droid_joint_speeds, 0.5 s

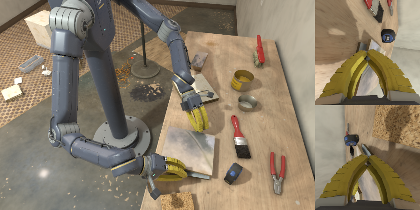R joints -6 41 32 97 92 -71 74, 537 -630 924, 83 19 -52, -50 -12 -85, 0. L joints 66 -20 -90 58 -155 43 -64, 610 -431 922, 44 -68 -59, 32 -50 81, 0. Camera 493 -934 1640, -10 65 -75, 99 14 -1

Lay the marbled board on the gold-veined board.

[-0.06, -0.13, -0.09, 0.51, -0.53, -0.02, 0.68, 1.00, 0.12, 0.28, 0.01, 0.25, 0.31, -0.07, -0.22, 1.00]
